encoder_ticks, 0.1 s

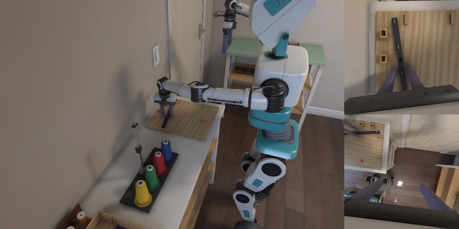R joints 137 68 -105 106 -65 112 -140, 367 -358 348, 0 0 -100, 0 -100 0, 128. L joints 83 2 -105 35 -73 69 -50, 620 46 24, 3 -17 -98, -99 -17 0, 40. Torso joints 387. Base. Camera 88 1150 947, 33 -73 -60, -92 -39 -3
3603,2823,849,3251,1306,3324,458,128,2996,2071,853,2450,1212,2835,1483,40,387,0,0,2048

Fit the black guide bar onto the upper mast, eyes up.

3603,2823,849,3251,1307,3324,458,128,2995,2071,854,2449,1212,2835,1483,0,387,0,0,2048
